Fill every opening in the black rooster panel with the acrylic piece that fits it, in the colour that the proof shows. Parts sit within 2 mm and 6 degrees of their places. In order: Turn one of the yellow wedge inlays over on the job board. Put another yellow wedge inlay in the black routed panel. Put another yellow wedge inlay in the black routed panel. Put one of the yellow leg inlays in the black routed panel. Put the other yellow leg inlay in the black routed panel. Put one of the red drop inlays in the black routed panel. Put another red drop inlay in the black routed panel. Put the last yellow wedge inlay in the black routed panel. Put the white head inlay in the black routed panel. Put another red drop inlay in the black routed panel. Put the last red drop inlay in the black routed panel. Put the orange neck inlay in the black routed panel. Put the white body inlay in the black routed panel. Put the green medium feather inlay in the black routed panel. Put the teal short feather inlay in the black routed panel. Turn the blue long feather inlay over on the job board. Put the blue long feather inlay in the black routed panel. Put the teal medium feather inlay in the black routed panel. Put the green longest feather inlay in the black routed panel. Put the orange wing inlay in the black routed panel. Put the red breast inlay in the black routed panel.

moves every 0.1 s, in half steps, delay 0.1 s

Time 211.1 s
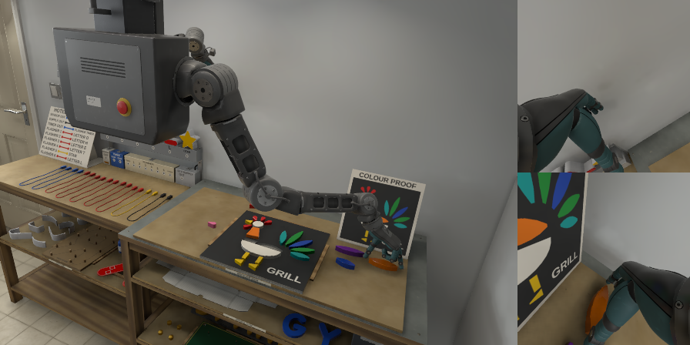C523 R619676490502600499590498456072t515488623i515606624m506543574r490541566e509612477 L454566625500600500458500409096t515512623i521394624m504394625r487393622e357547612

R500504500
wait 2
Rt500509501i500495501
hold
Rt500508501i500494501
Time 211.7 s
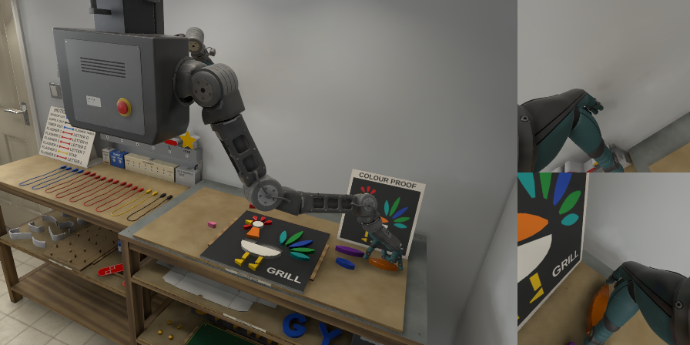C523 R619676490502600499590498456065t515493624i515602625m506543574r490541566e510611477 L454566625500600500458500409096t515512623i521394624m504394625r487393622e357547612

Rt500502500i500495501
Rt500509502i500488503m500500499r500500499
Rt500518502i500481503m500500497r500500497
Rt500524502i500477503
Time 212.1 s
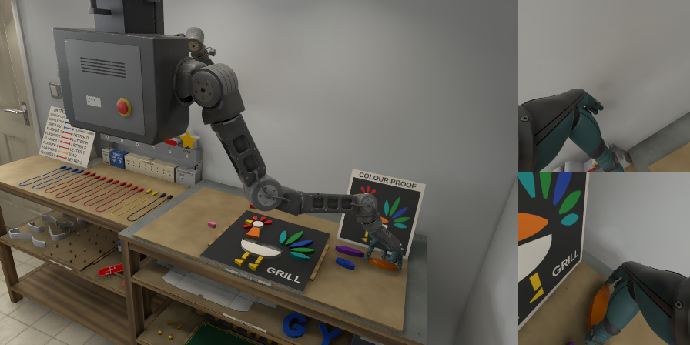C523 R619676490502600499590498456062t515495624i515599625m506543573r490541565e510611477 L454566625500600500458500409096t515512623i521394624m504394625r487393622e357547612

Rm500500497r500500497
R500500500t501524502m500500497r500500497
R500492500i501478502m500500497
R500480500m500500497r500500497
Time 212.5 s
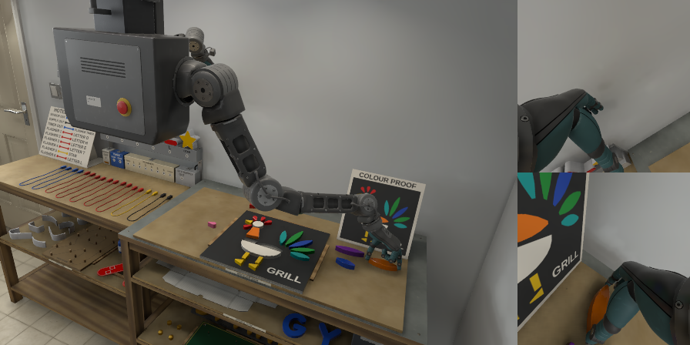C523 R619676490502600499590498456061t515495624i515599625m506543569r490541561e509612477 L454566625500600500458500409096t515512623i521394624m504394625r487393622e357547612

R497466500500498500500
R492458501500492500500m500500497r500501497
R475462503500476500500
R455472505502458501500m500500497
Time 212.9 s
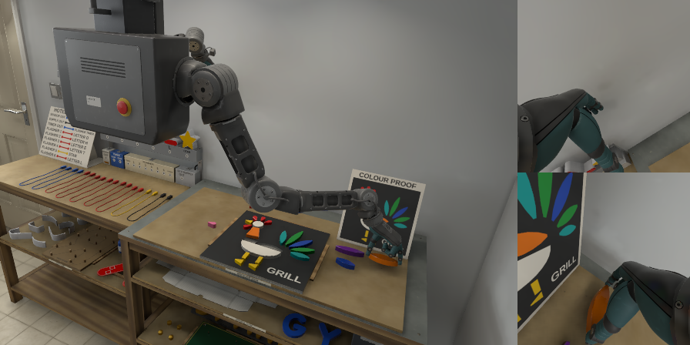C523 R618669490502600499591498459061t515495624i515599625m506543566r490541558e506613473 L454566625500600500458500409096t515512623i521394624m504394625r487393622e357547612

R431486507502436501500m500501498r499501499e436510409
R413496510503418500500e433498384
R400500511503408500500e441478367
R396500512503402500500
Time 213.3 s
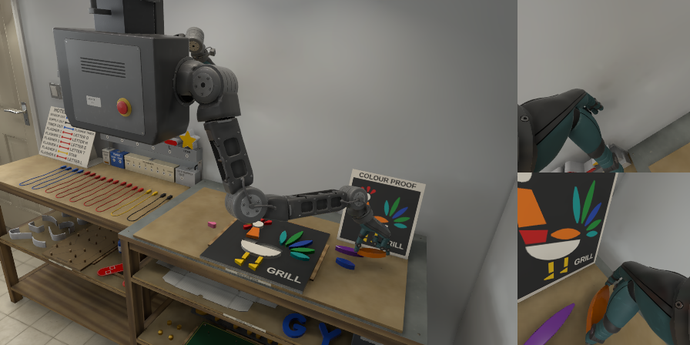C523 R603666492502600500600498506061t515495624i515599625m506544563r489542556e493613452 L454566625500600500458500409096t515512623i521394624m504394625r487393622e357547612

R396498512502400501500
R396498512502400501500
R396498512502400501500
R396498515502400501500e525426426
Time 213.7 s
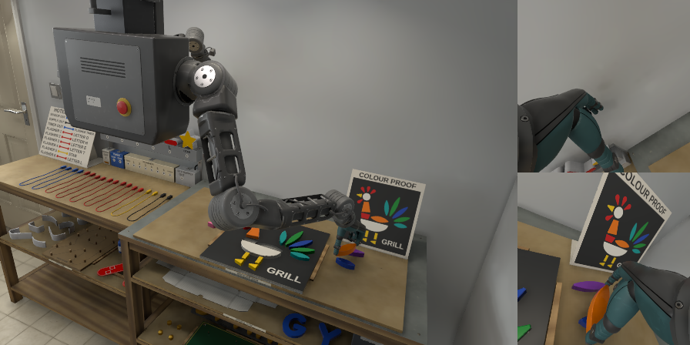C523 R581666496501600500572499570061t515495624i515599625m506544563r489543556e492598428 L454566625500600500458500409096t515512623i521394624m504394625r487393622e357547612

R398498516502400501500e527442453
R396500520503400502500
R395500517502400501500
R397498518502400501500
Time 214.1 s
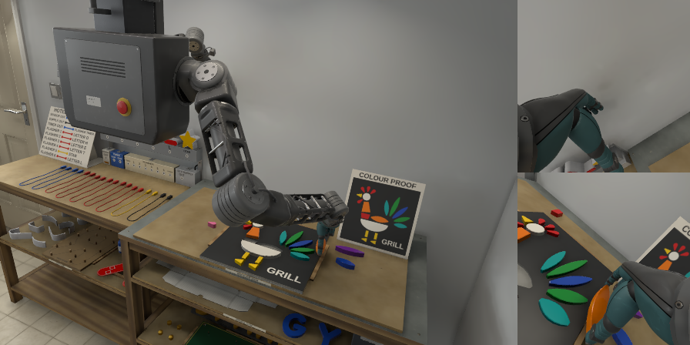C523 R559666500500600500510500600061t515495624i515599625m506544563r489543556e497589420 L454566625500600500458500409096t515512623i521394624m504394625r487393622e357547612

R396498520502400501500
R396498520502400501500
R397500518499402502500
R405500517499408502500
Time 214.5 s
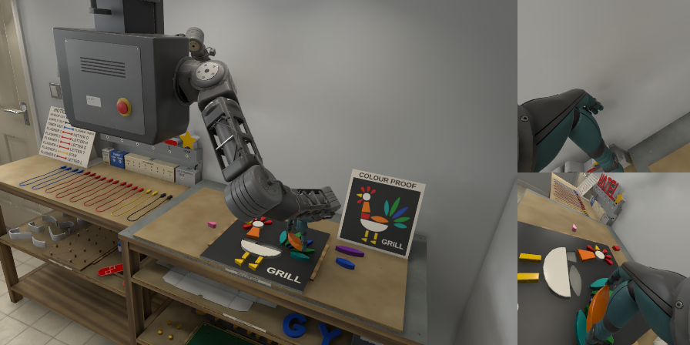C523 R538666504500600501443500582061t515495624i515599625m506544563r489543556e505585421 L454566625500600500458500409096t515512623i521394624m504394625r487393622e357547612

R423506513500424500500
R441512510500442500500
R463520504498464499500
R482522504499482502500
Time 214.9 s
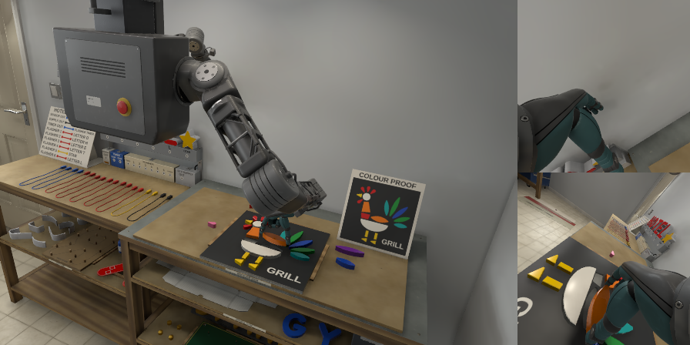C523 R522668506500600500411500545061t515495624i515599625m506544563r489543556e513584426 L454566625500600500458500409096t515512623i521394624m504394625r487393622e357547612

R494522501499494502500
R500520500
R502514501
R500508500
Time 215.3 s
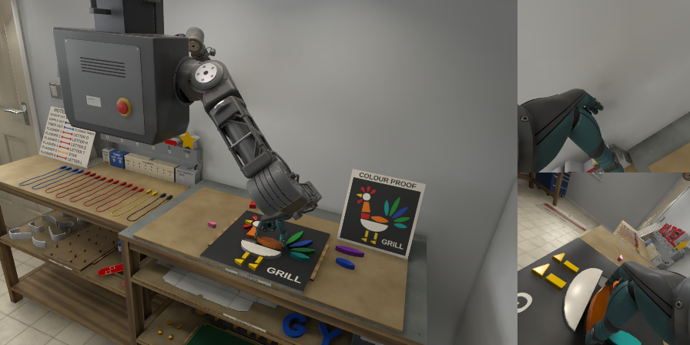C523 R521672507500600500409500541061t515495624i515599625m506544563r489543556e514586428 L454566625500600500458500409096t515512623i521394624m504394625r487393622e357547612

R500502500
hold
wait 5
R502502501501498498500
R503504502
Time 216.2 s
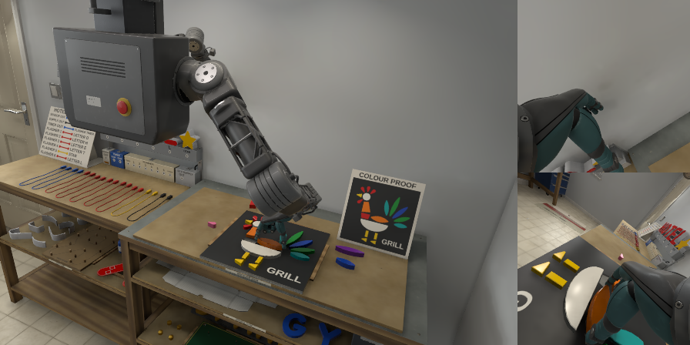C523 R521673507500600500409500541061t515495624i515599625m506544563r489543556e513586428 L454566625500600500458500409096t515512623i521394624m504394625r487393622e357547612

R503508502
R502510501
R500510500
R498508499
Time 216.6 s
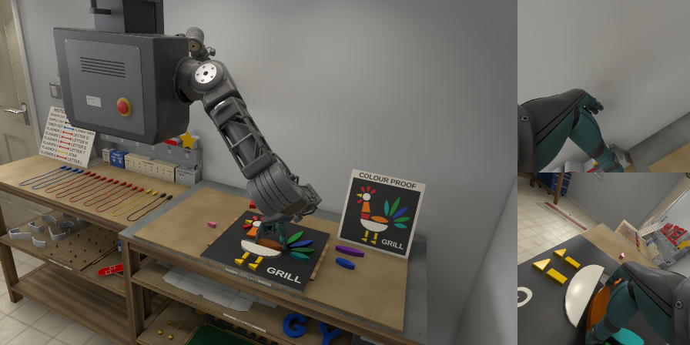C523 R522674507501600500408500540061t515495624i515599625m506544563r489543556e514587429 L454566625500600500458500409096t515512623i521394624m504394625r487393622e357547612

Rt499524501m500501499r500501499
hold
hold
hold
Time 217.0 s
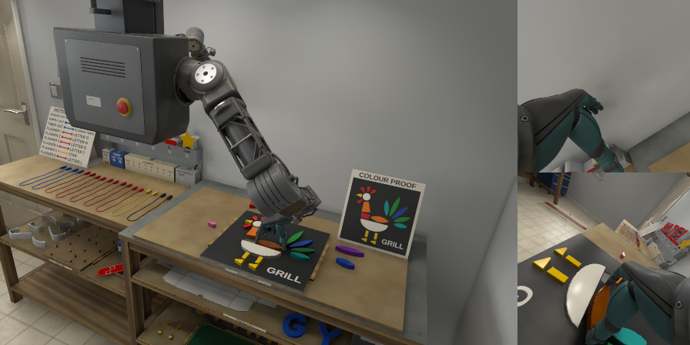C523 R522675507501600500408500540061t514496624i515599625m506545563r489543555e513587429 L454566625500600500458500409096t515512623i521394624m504394625r487393622e357547612

hold
R500500500t500512502i500489502
R500502500500502500500t501500500i500499500
Rt500498500i500502500
R500500500500500500500t500497500i500504500
R500498500t500494499i500505499m500499503r500499503
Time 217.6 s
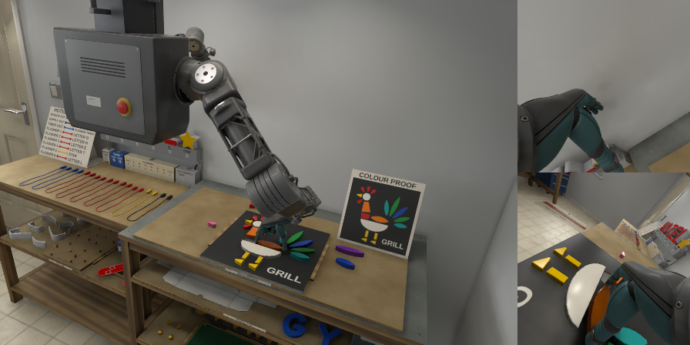C523 R522675507501600500409500541066t514492624i515602625m506545562r489543555e513587429 L454566625500600500458500409096t515512623i521394624m504394625r487393622e357547612

R500492500m500499506r501497506
R500476500r501497506
R503462500m500500506r500499506
R503454500m500500506r500500505
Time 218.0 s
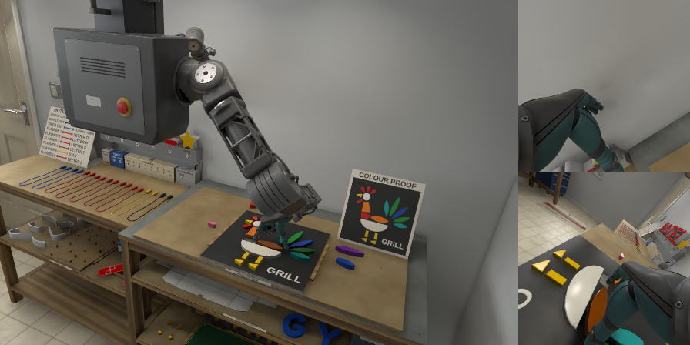C523 R522671507501600500409500541072t515488623i515606624m506544569r490540562e514585427 L454566625500600500458500409096t515512623i521394624m504394625r487393622e357547612

R500456500
R500472500
Rm500500501
hold
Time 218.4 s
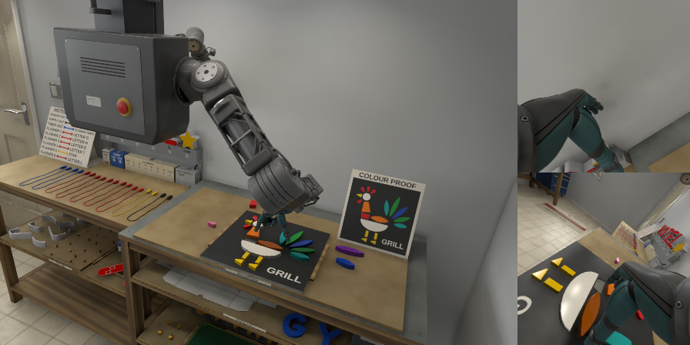C523 R522665507501600500409501541073t515487623i515606624m506544574r490541566e514583426 L454566625500600500458500409096t515512623i521394624m504394625r487393622e357547612

hold
B500503500
B500512500
B500524500
B500537500
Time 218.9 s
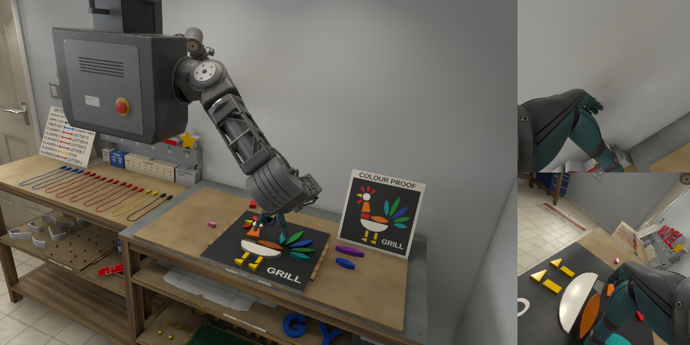C523 R520665508501600500409501541073t515487623i515606624m506544574r490541566e513583426 L452566626500600500458500409096t515512623i521394624m504394625r487393622e355547613

B500548500
B500557499
B500564499
B500567499
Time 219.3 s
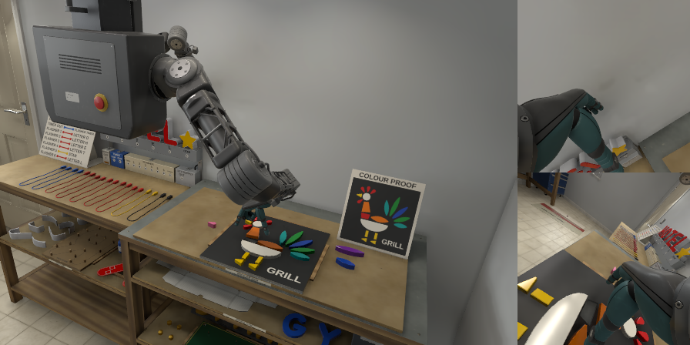C523 R498665518501600500409500541073t515487623i515606624m506544574r490541566e490583436 L430566636500600500458500409096t515512623i521394624m504394625r487393622e333547623

B500568500
B500566500
B500562500
B500555500
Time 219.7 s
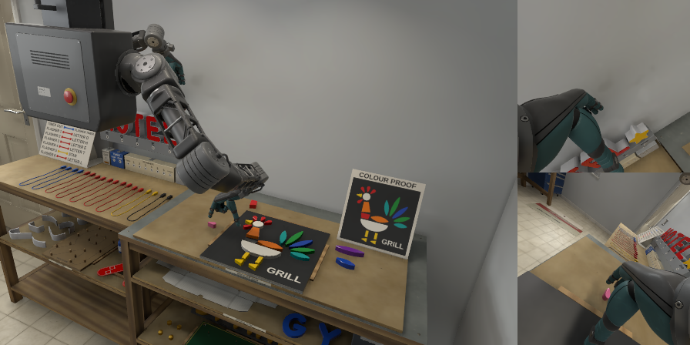C523 R472665529500600500409500541073t515487623i515606624m506544574r490541566e465583448 L405566647500600500458500409096t515512623i521394624m504394625r487393622e308547635

B500546500
B500535499
B500522499
hold
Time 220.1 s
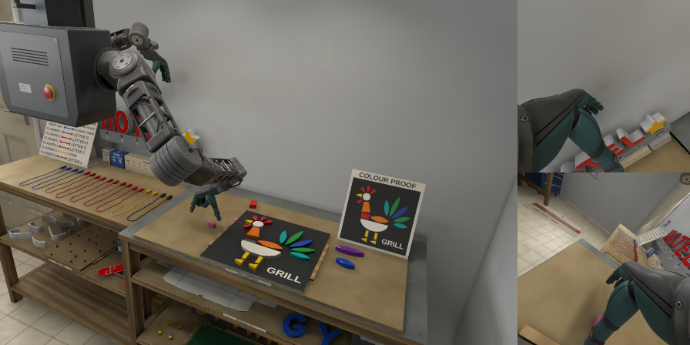C523 R458665535500600500409500541073t515487623i515606624m506544574r490541566e451583454 L391566654500600500458500409096t515512623i521394624m504394625r487393622e294547641

R504498498
hold
hold
hold
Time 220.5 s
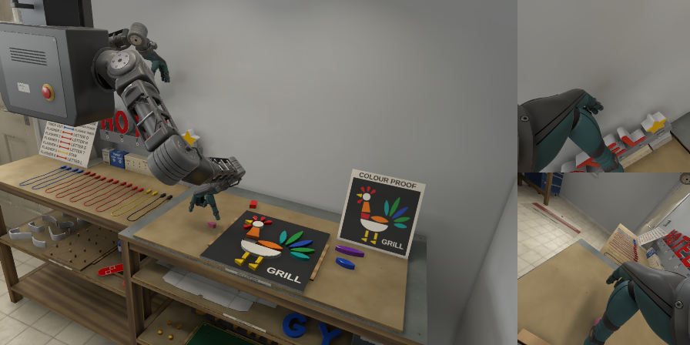C523 R459665535501600500409501541073t515487623i515606624m506544574r490541566e451583454 L392566654500600500458500409096t515512623i521394624m504394625r487393622e294547641

hold
hold
R513500513500510500500t500512502i500483502
R529500531500522500500
R562500564500544500500t500514501i500486501
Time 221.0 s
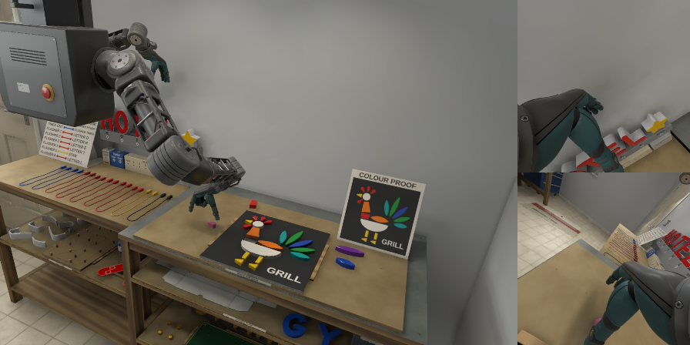C523 R460665537501600500411501545060t515494624i515595626m506544574r490541566e451584455 L391566654500600500458500409096t515512623i521394624m504394625r487393622e294547641

R588500589500566500500t500510500i500497500
R604498607500578500500t500509500i500497500
R607500610500582500500t500503500i500497500
R609500611500582500500t500503500
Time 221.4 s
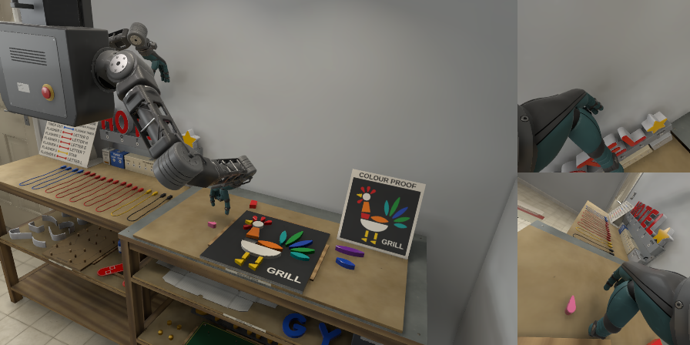C523 R478665555500600500440500580043t515507625i515587626m506544574r490541566e453593466 L391566654500600500458500409096t515512623i521394624m504394625r487393622e294547641

R609500611501582498500t500503500i500497500
R606506611501580498500t501516499i501485499m500500498r500500498
R601512605501576498500t500503500i500496500m500499500r500499500
R575518579501558498500t500496500i500504500m500500501r500500501
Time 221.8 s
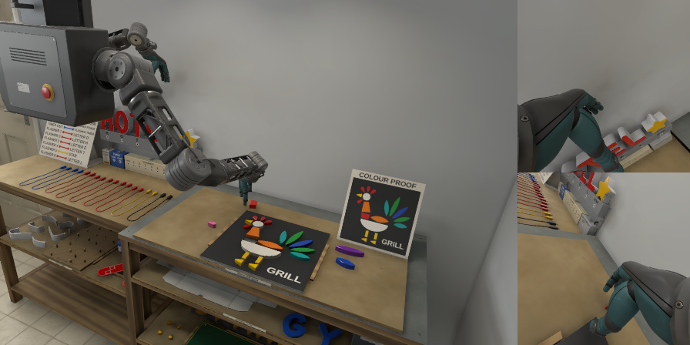C523 R500666577499600500493500600029t515516625i515577625m506544573r490541565e457601484 L391566654500600500458500409096t515512623i521394624m504394625r487393622e294547641

R546522549500536497500
R520526520500518497500
R508522506
R500516500
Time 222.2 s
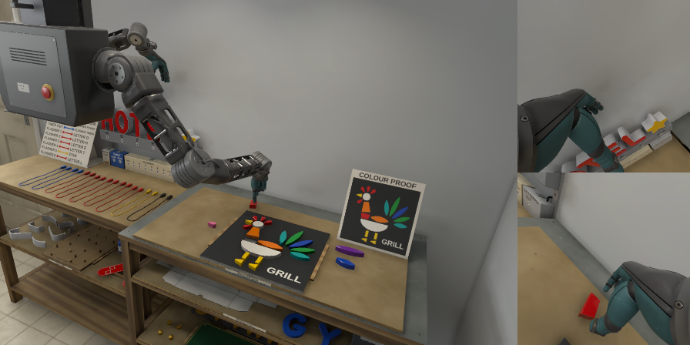C523 R509670586500600501517500599040t515509625i515584626m506544574r490541566e456603492 L391566654500600500458500409096t515512623i521394624m504394625r487393622e294547641

R498510499
R500504500
hold
hold
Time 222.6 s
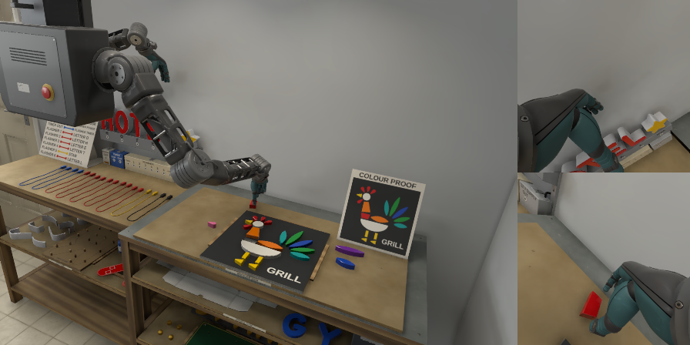C523 R509672586500600501517499599040t515509625i515584626m506544574r490541566e456604492 L391566654500600500458500409096t515512623i521394624m504394625r487393622e294547641

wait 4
R502500497
hold
hold
hold
R500508500t500504500i500496500
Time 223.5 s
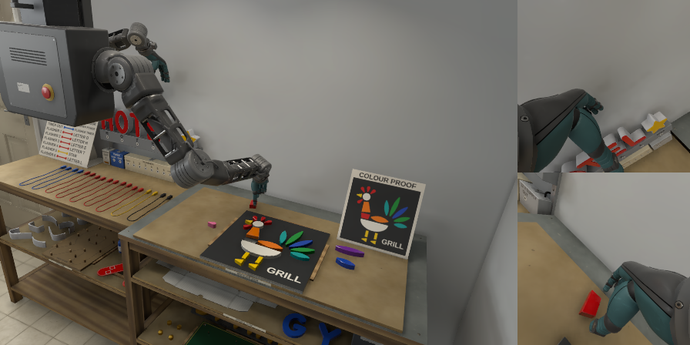C523 R509672585500600501516499599040t515509625i515584626m506544574r490541566e456604492 L391566654500600500458500409096t515512623i521394624m504394625r487393622e294547641

R502516501498498499500
R499520502i500496500
R500518503t500503500i500495500
R500516500t500503500i500495500
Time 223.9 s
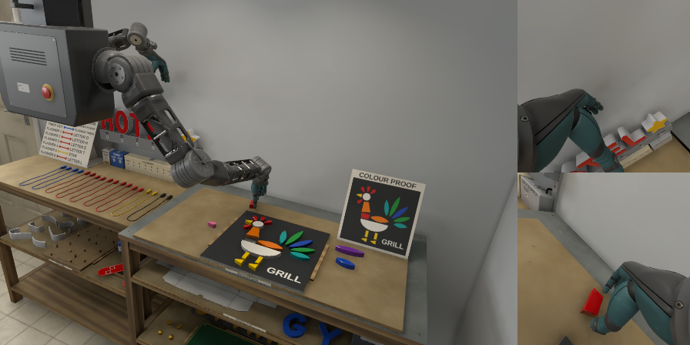C523 R510676585501600500516500599033t515513625i515579626m506544574r490541566e456604494 L391566654500600500458500409096t515512623i521394624m504394625r487393622e294547641

R500510500t500503500i500495500
Rt500504500i500494500
Rt500504500i500494500
Rt500505500i500494500
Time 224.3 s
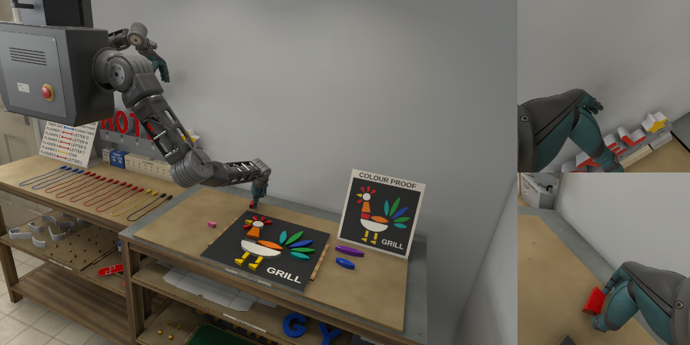C523 R510677586501600500516500599025t515517625i515572626m506544574r490541566e455604494 L391566654500600500458500409096t515512623i521394624m504394625r487393622e294547641

Rt500505500i500494500
Rt500502499i500497499
Rt500506498i500493498m500500498r500500499
Rt500511498i501489497m500500497r500500497
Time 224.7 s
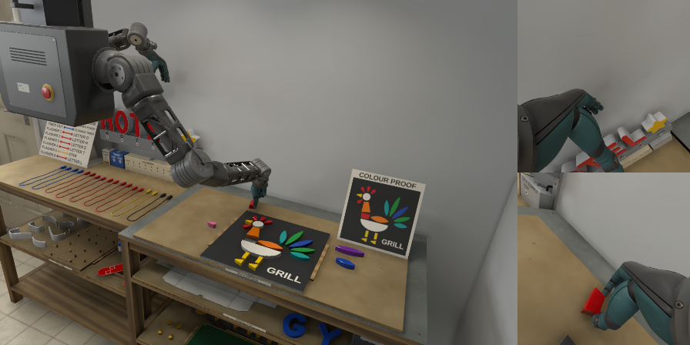C523 R510677586501600500516500599023t515519624i515569625m506544574r490541566e455604494 L391566654500600500458500409096t515512623i521394624m504394625r487393622e294547641

R500498500t501512498m500500497
R500490500t501512498i502489497m500500497r500500497
R500478497500502500500m500500497r500500497
R500464487500510500500t501512498i501488497m500500497
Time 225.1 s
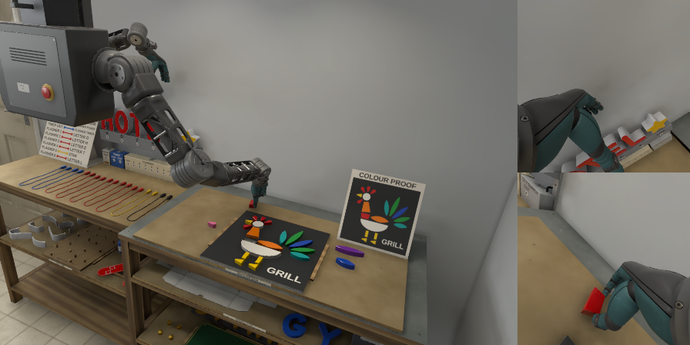C523 R509675585501600500516500599022t515520624i515568625m506544570r490541562e456604493 L391566654500600500458500409096t515512623i521394624m504394625r487393622e294547641

R499456469500522500500m500500497r500500497
R496462431499548502500t501513498m500500497e453506427
R492472397500572503500m500500497r500501497e411522415
R486488372502590501500t501515497i502487497m500500497r500501497e373536426
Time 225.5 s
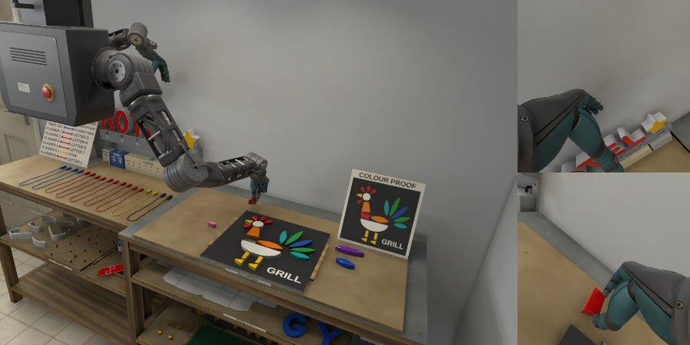C523 R509667573500600500545500589022t515520624i515568625m507544566r490541559e447605480 L392566654500600500458500409096t515512623i521394624m504394625r487393622e294547641

R488496363500596500500i502486497m500500497e349540453
R490502360498600499500m500501498r500501498e342538485
R489504359498600499500e371520485
R488506356497600500500e418494466
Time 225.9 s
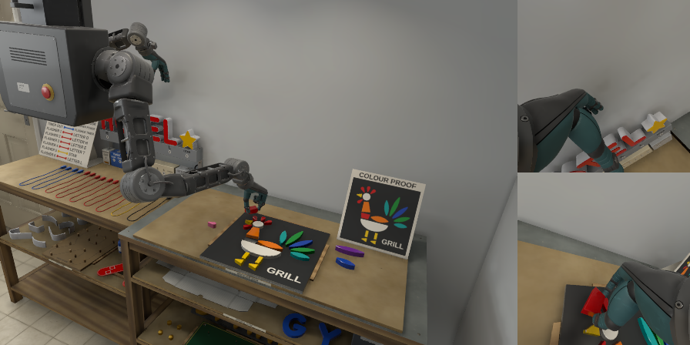C523 R507666545501600501592499540022t515520624i514569625m507545563r490542556e418612473 L391566654500600500458500409096t515512623i521394624m504394625r487393622e294547641

R491504356497600500500e460476451
R492506364498598499500e484472449
R491512379497588498500e490480464
R494518411496564499500e498488480
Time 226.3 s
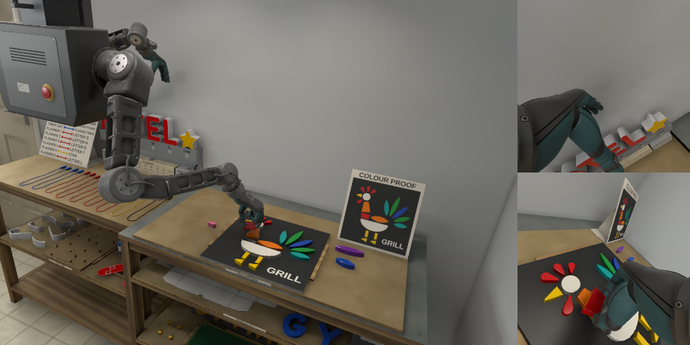C523 R505667517502600500597498474022t515520624i514569625m507545563r490542556e412607464 L391566654500600500458500409096t515512623i521394624m504394625r487393622e294547641

R495520448497538500500e507490488
R497520478499518502500e511494493
R499518492
R499512502
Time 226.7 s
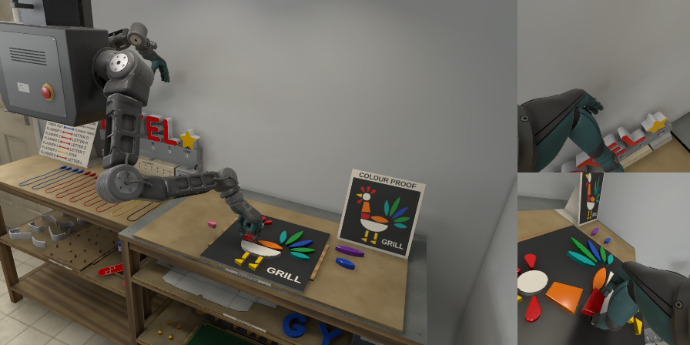C523 R504670509502600499590498457022t515520624i514569625m507545563r490542556e413606462 L391566654500600500458500409096t515512623i521394624m504394625r487393622e294547641

R500506503
hold
hold
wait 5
R499502502502498497500
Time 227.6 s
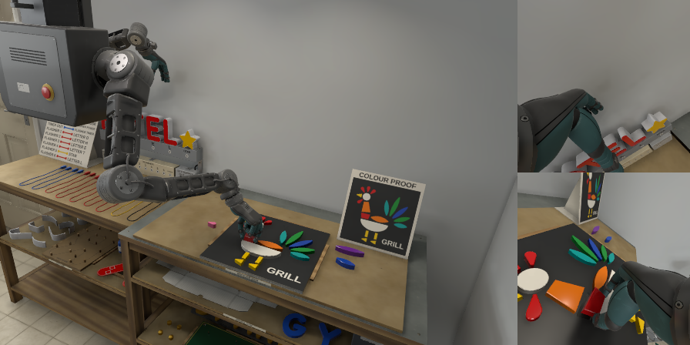C523 R504671510502600499591498458022t515520624i514569625m507545563r490542556e413606462 L391566654500600500458500409096t515512623i521394624m504394625r487393622e294547641

R498504503505496497500
R496504505507494498500
R498502503507494498500
R499502502
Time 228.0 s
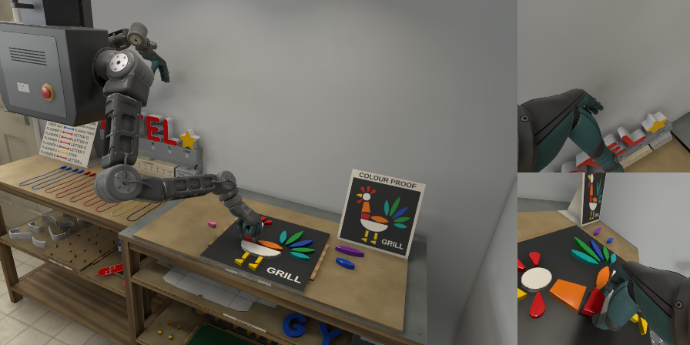C523 R504672511504600503592498461022t515520624i514569625m507545563r490542556e411605461 L391566654500600500458500409096t515512623i521394624m504394625r487393622e294547641

R499506502
R500508500501500498500
R500510500
R498510499500500500500
